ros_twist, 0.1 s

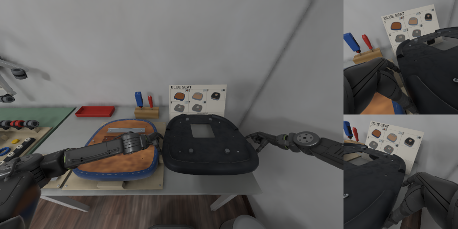R 475 -413 928, -2 50 -87, 100 3 -1, 58, tips 13 -10 103, 12 84 105, 5 37 62, -9 33 56, -18 33 50. L 476 52 927, -2 -48 -88, -100 2 1, 56, tips 13 10 103, 13 -81 105, 5 -36 62, -8 -34 56, -18 -33 50. Base. Head 0 42. Camera 138 -2 1442, 74 0 -67, 0 -100 0

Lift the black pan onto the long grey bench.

right_twist: {linear: {x: -0.003, y: -0.220, z: -0.021}, angular: {x: 0.00, y: 0.00, z: 0.00}}
right_gripper: {position: 0.043}
right_thumb: {thumb_x: 0.000, thumb_y: 0.000, thumb_z: 0.000}
right_index: {index_x: 0.000, index_y: 0.000, index_z: 0.000}
right_middle: {middle_x: 0.000, middle_y: 0.000, middle_z: 0.000}
right_ring: {ring_x: 0.000, ring_y: 0.000, ring_z: 0.000}
right_little: {little_x: 0.000, little_y: 0.000, little_z: 0.000}
left_twist: {linear: {x: -0.002, y: -0.219, z: -0.011}, angular: {x: 0.00, y: 0.00, z: 0.00}}
left_gripper: {position: 0.041}
left_thumb: {thumb_x: 0.000, thumb_y: 0.000, thumb_z: 0.000}
left_index: {index_x: 0.000, index_y: 0.000, index_z: 0.000}
left_middle: {middle_x: 0.000, middle_y: 0.000, middle_z: 0.000}
left_ring: {ring_x: 0.000, ring_y: 0.000, ring_z: 0.000}
left_little: {little_x: 0.000, little_y: 0.000, little_z: 0.000}
cmd_vel: {linear: {x: 0.000, y: 0.000}, angular: {z: 0.00}}
head: {pan: 0.00, tilt: 0.00}
